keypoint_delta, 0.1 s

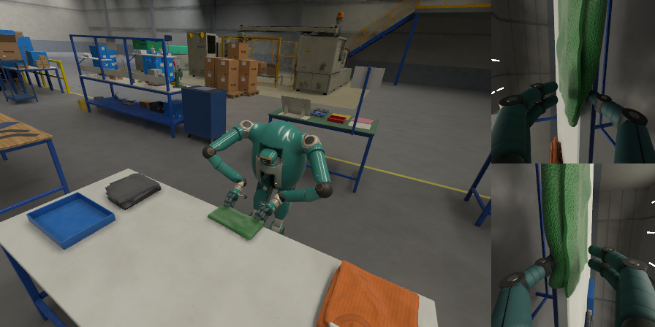R -68 897 1164, -34 25 -90, -9 -97 -24, 43, tips 0 -30 144, 12 31 146, -12 30 146. L 115 897 1052, -63 24 -73, 16 97 19, 44, tips 0 30 144, 12 -31 146, -12 -31 146. Base. Camera 909, 2 45 89, 100 -5 0

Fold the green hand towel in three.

R500494499500500502500509502t500502501i500498500m500498500 L500495500500500500500509500t500498501i500502500m500502500
